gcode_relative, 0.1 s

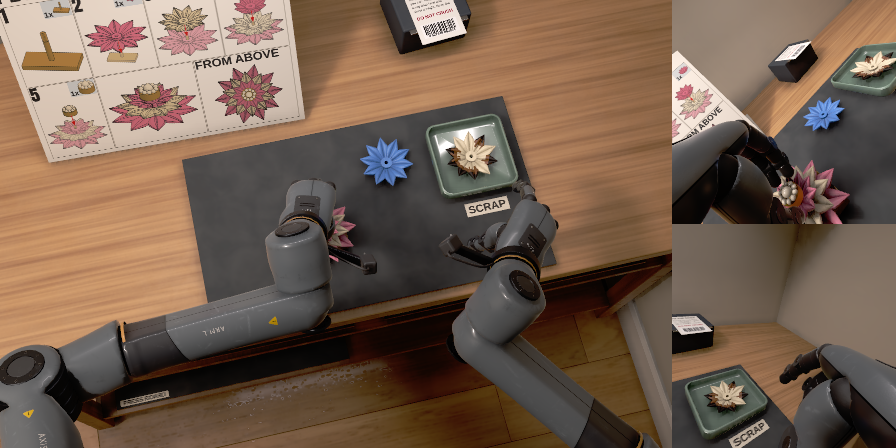R 510 -301 143, 43 11 -90, 60 -78 19, 58, tips 16 -4 124, 28 97 125, 6 44 75, -13 40 66. L 551 -50 85, 3 -2 -100, -98 17 -3, 31, tips 17 -23 123, 26 -70 125, 6 -71 124, -13 -40 66. Camera 128 -9 1280, 33 -5 -94, -12 -99 1

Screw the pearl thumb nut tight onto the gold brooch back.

T1 G91 G1 X0.0 Y0.0 Z0.0 A0.0 B0.0 C0.0 S57.6
T2 G91 G1 X0.5 Y0.5 Z-0.1 A0.3 B-0.1 C10.9 S30.7
